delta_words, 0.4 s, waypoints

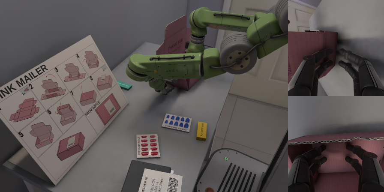R 233 595 992, -1 100 0, -62 0 -79, 51, tips 19 -33 147, 18 34 147, -18 33 146, -18 -34 147. L 108 569 847, 49 64 59, -34 76 -55, 15, tips 19 16 147, 18 -15 146, -18 -15 147, -18 15 146. Base. Camera 612, 0 60 80, 100 0 0

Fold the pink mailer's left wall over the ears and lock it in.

R right 3 down 12 near 1 tipaway 0 open 1t499500500i500501502m500500500r500511500 L right 1 up 1 away 3 tipaway 0 open 5t500504500i500494501m500496500r500505501 B500500500
